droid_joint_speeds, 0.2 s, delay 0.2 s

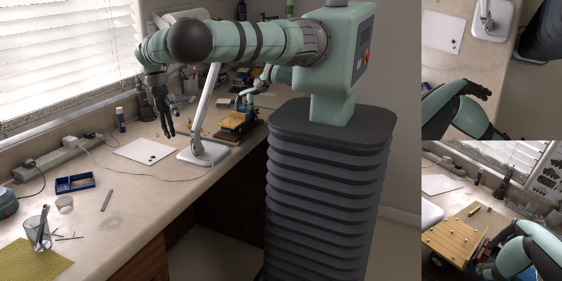R joints 8 33 -40 131 35 -90 92, 342 -96 87, 3 34 -94, 100 -6 1, 17, tips 13 19 104, 13 60 105, 6 37 55. L joints 68 89 -76 112 134 -114 46, 300 398 231, -71 41 -57, -49 29 82, 81, tips 13 10 103, 18 -89 104, 3 -90 105. Torso joints 408. Base. Camera -273 1112 612, 49 -76 -43, -85 -52 -4

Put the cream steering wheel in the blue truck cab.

[0.08, -0.01, 0.15, 0.14, 0.27, -0.32, 0.07, 0.78, 0.000, 0.000, 0.000, 0.000, 0.000, 0.000, 0.000, -0.001, 0.006, 0.00, 0.00, 0.00, -0.01, 0.00, 0.00, 0.00, 0.00, 0.000, 0.000, 0.000, 0.000, 0.000, 0.000, 0.000, 0.000, 0.000, 0.000, 0.000, 0.000, 0.00]
